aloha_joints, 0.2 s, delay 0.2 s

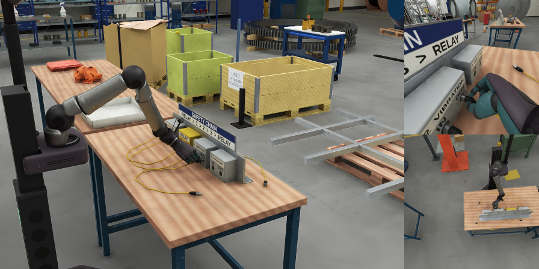R joints 17 63 26 96 60 -53 12, 663 -75 46, 62 8 -78, 12 -99 0, 2, tips 14 36 123, 16 60 125, 7 45 62, -10 43 56, -22 42 51. Torso joints 771. Base. Camera -187 -1751 915, 43 83 -37, 89 -46 0
[0.297, 1.102, 0.447, 1.668, 1.046, -0.921, 0.203, 0.02, 0.014, 0.036, 0.123, 0.016, 0.060, 0.125, 0.007, 0.045, 0.062, -0.010, 0.043, 0.056, -0.022, 0.042, 0.051, 0.771, 0.000, 0.000, 0.000]

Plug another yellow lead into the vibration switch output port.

[0.306, 1.093, 0.444, 1.691, 1.018, -0.916, 0.227, 0.00, 0.018, 0.059, 0.114, 0.021, 0.034, 0.114, 0.007, 0.045, 0.062, -0.010, 0.043, 0.056, -0.022, 0.042, 0.051, 0.771, 0.000, 0.000, 0.001]
